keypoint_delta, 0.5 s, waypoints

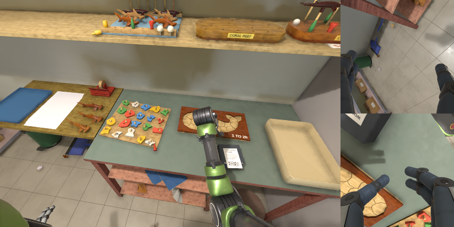R 189 690 479, -1 100 0, -74 0 -67, 26, tips 0 -22 145, 12 21 146, -12 21 146. L -516 829 109, -10 79 60, 31 60 -74, 126, tips 0 75 145, 12 -74 147, -12 -74 147. Base. Head 3 46. Camera 832, 0 72 69, 100 0 0

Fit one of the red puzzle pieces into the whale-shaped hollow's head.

R499501502504500502497500496t500500500i500500500m500500500 L499501501 B598596628
